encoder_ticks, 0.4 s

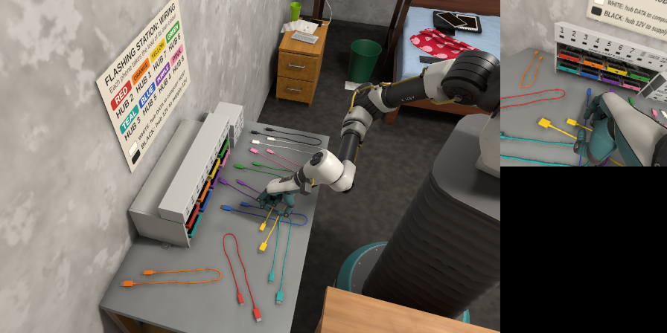R joints -22 44 116 -1 -73 110, 366 -464 857, 36 9 -93, 23 -97 -1, 10, tips 17 29 107, 18 65 108, 6 43 74, -10 40 66, -21 39 60. Torso joints 375. Base. Camera 873 -148 1768, -51 -40 -76, -62 78 0
1799,2546,3373,2037,1214,3294,10,17,29,107,18,65,108,6,43,74,-10,40,66,-21,39,60,375,0,0,2048

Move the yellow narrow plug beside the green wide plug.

1809,2539,3318,2040,1244,3272,10,17,29,107,18,65,108,6,43,74,-10,41,66,-21,39,60,375,0,0,2048
